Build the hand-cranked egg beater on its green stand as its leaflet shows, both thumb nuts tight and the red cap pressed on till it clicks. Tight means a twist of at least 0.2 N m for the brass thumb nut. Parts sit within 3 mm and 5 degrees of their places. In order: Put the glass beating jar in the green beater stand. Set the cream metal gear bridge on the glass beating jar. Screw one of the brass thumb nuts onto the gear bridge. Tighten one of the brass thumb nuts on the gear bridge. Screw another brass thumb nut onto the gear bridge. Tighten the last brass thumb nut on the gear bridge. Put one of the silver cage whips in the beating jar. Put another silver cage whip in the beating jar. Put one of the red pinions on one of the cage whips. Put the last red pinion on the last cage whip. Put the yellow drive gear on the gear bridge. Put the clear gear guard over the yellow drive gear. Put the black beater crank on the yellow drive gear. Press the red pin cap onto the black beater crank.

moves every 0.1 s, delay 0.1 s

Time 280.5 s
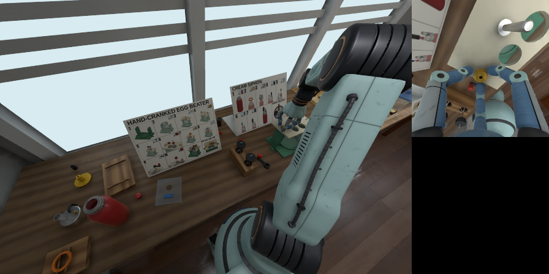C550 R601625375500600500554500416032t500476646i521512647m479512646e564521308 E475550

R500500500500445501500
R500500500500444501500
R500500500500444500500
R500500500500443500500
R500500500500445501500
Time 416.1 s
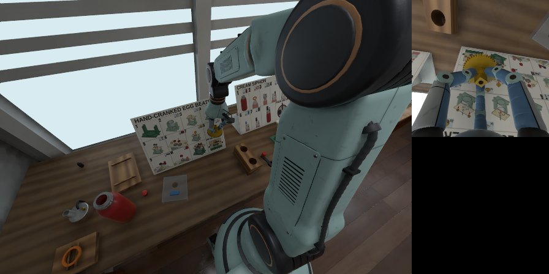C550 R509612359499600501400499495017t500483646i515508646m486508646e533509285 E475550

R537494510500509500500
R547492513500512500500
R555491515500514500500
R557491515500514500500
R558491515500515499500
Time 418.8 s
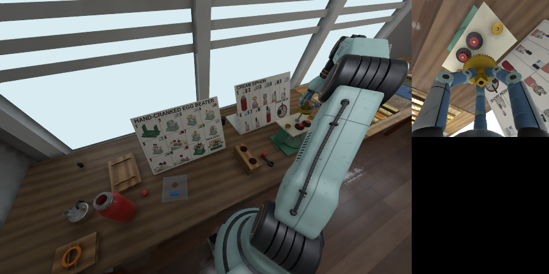C550 R626604391499600500444499583017t500484646i515509646m486508647e579536318 E475550

R500501499501501500500
R499502497502502500500
R499503496502502501500
R500503498
R500504500
R500506500
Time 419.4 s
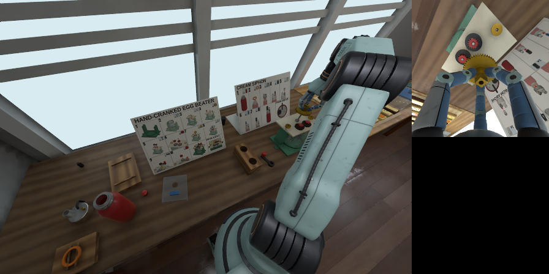C550 R625605390498600503446497584017t500484646i515509646m486508647e578534317 E475550

R500506500
R500505500
R500506500
R500506500
R499505500t501512494i479490487
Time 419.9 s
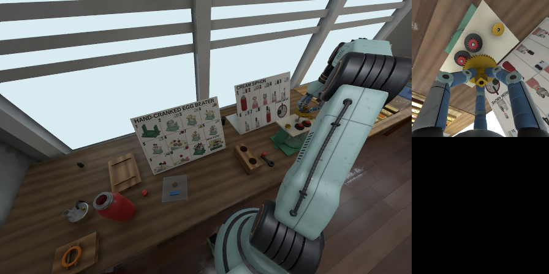C550 R625608390498600503446497584017t500484646i515509646m486508647e578534317 E475550

R499505500t501512494
R500506500t501512494
R500506500t501512494
R499506500t501512494
R499505500t501512494
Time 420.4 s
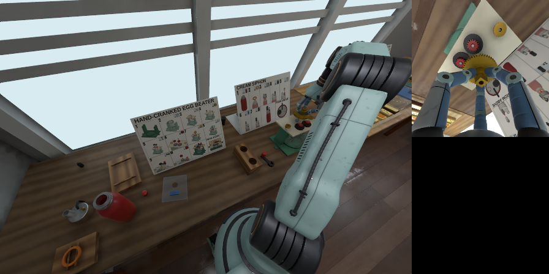C550 R626611390498600503446497584017t500484646i515509646m486508647e579535317 E475550

R499506501t501512494
R499506501t501512494
R499506500t501512494
R499506500t501512495
R499506500t501512494
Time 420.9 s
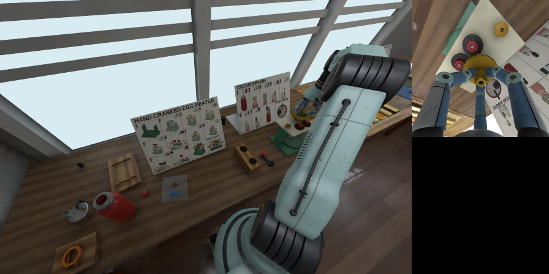C550 R625615390498600503446497584017t500484646i515509646m486508647e579535318 E475550

R499506500t501512494
R499506500t501512494
R499506501t501512494
R499506501t501512494
R499506500t501512495
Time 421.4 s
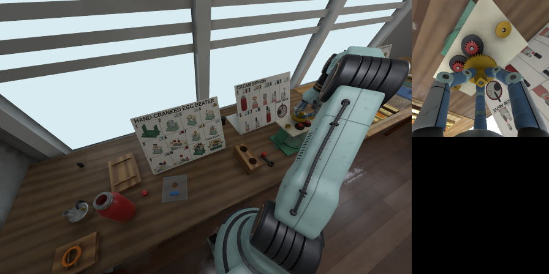C550 R625618390498600503446497584017t500484646i515509646m486508647e579536318 E475550

R499506500t501512495
R499506500t501512494
R499505500t501512494
R500500500t501512494
R499500500t501512494
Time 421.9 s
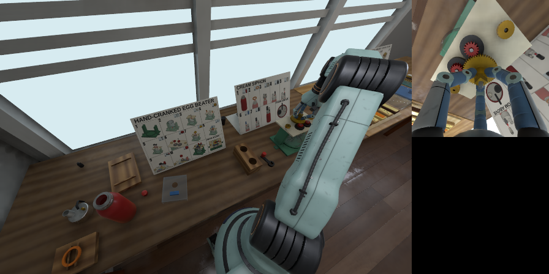C550 R626620390498600503446497584017t500484646i515509646m486508647e579536319 E475550

Rt501511495
R499500500t501512494
Rt501512494
Rt501512494
Rt501511494i480491488m518493490
Rt501505498i490495495m509497496
Rt500499500i500500501m500500501
Rt500498500i502501500m498501500
Rt500496500i504502500m497502500
Rt500492500i507504499m492505499
Rt500492500m492505499
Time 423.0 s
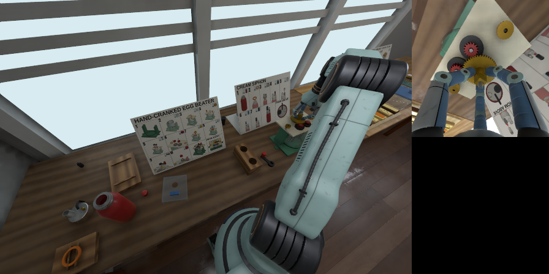C550 R625620390498600503446497584023t500481646i517510647m483509647e579536318 E475550

Rt500496500i504502500m495503499
Rm499501500
hold
hold
R500488500
R499475500
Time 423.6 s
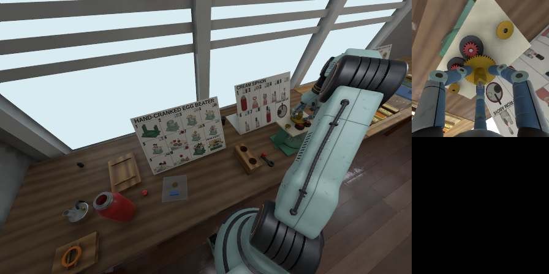C550 R625620390498600503446497584036t500474646i523513646m477513646e579536318 E475550

R497467499503500498500
R492466497507499496500
R480472492516498492500
R468480487523497488500
R454486480526496486500
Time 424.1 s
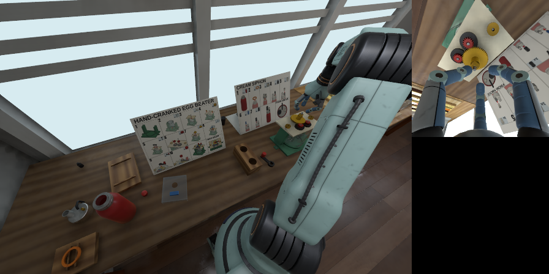C550 R620604388507598520444487582036t500474646i523513646m477513646e571525308 E475550

R445491477526495487500t500495500i504502500m496502500
R441496476522494490500t500490500i509505500m491505500
R441500476515494493500t500496500i504502500m496502500
R441502477508494497500t500490500i510506500m490506500
R441502478504493500500t500496500i504503500m496502500
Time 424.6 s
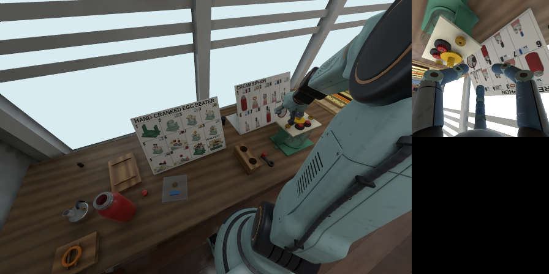C550 R590600378520580556432470567050t500467646i529516646m471516647e547506277 E475550

R442503479501493502500t500489500i510506500m490506500
R442504480499493503500t500496500i503502500m497502500
R441505480498492504500t500490500i509505500m491505500
R441506479498492505500t500497500i503502500m497502500
R442507479498492505500t500490500i509506500m491506500
